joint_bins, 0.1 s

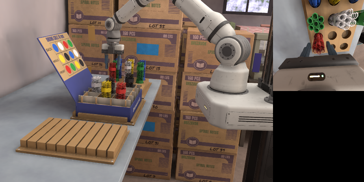R joints 39 47 79 0 54 62, 560 -397 117, 0 1 -100, -98 19 0, 53. Torso joints 544. Base. Camera 458 1178 447, -2 -96 -28, -100 1 4

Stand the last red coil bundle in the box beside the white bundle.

128 128 127 128 128 128 83 128 128 128 128
